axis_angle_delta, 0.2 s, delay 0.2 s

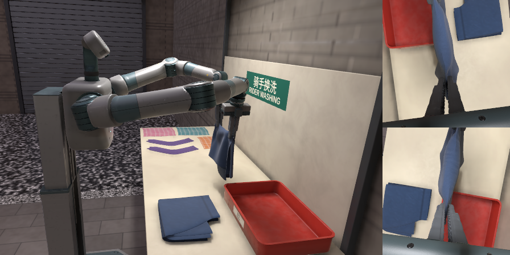R 707 -95 362, -1 15 -99, 100 4 0, 8. L 700 100 363, 1 -15 -99, -100 -3 0, 8. Base. Camera 260 -1277 775, 19 94 -29, 98 -19 4

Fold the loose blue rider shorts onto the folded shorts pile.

right position: 0.0 -0.1 0.1; rotation: 0.08 -0.37 -0.93 0.1; gripper: 0.4
left position: -0.1 -0.1 0.1; rotation: 0.67 -0.38 -0.64 0.1; gripper: 0.7
base: -3.5 -11.0 0.0
